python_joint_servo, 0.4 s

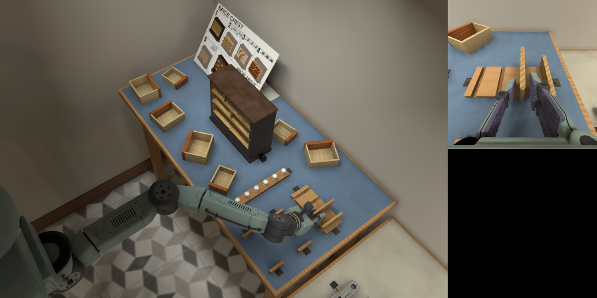R joints -8 93 96 64 -44 -60 107, 1016 -266 45, 82 0 -58, 0 -100 0, 25. Torso joints 599. Base. Camera 385 -595 1339, 34 47 -82, 81 -58 0
arm.servo_j([-0.136, 1.620, 1.678, 1.125, -0.762, -1.053, 1.870])
arm.gripper.move(0.025)
torso.move(0.599)
base.move(0.000, 0.000, 0.000)

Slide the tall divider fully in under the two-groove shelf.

arm.servo_j([-0.137, 1.621, 1.678, 1.129, -0.760, -1.054, 1.867])
arm.gripper.move(0.000)
